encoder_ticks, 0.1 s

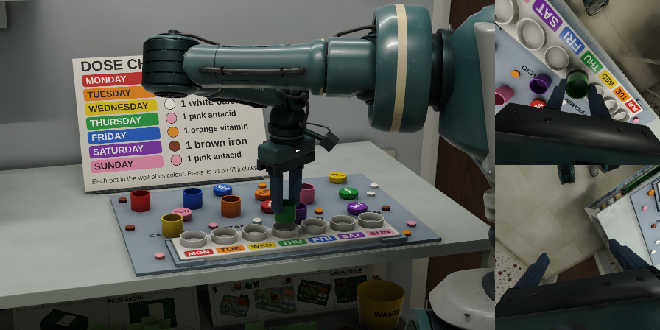R joints 94 40 -84 114 -83 96 -105, 396 -129 239, 0 0 -100, 0 100 0, 110. L joints 69 90 -91 127 -104 72 -89, 304 373 81, 0 0 -100, -79 61 0, 39. Torso joints 416. Base. Camera -1117 333 641, 94 7 -32, 8 -100 1
3122,2501,1087,3349,1099,3143,854,110,2832,3069,1014,3492,870,2872,1039,39,416,0,0,2048

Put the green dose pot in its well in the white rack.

3122,2501,1087,3348,1099,3143,854,110,2812,3052,1002,3473,850,2851,1043,35,416,0,0,2048
